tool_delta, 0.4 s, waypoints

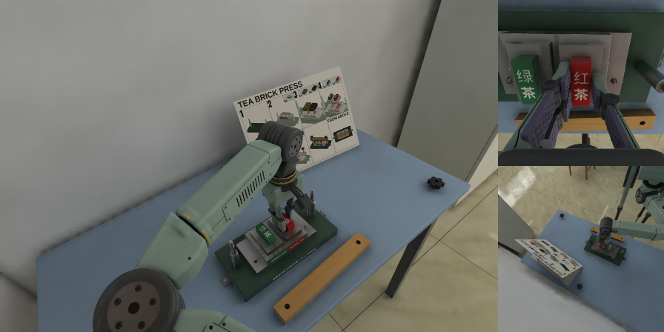R 23 564 434, 0 100 0, 83 0 56, 22. Base. Camera 665, -8 65 75, 99 12 0

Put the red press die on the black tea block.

R500500502500500500488 B500500500
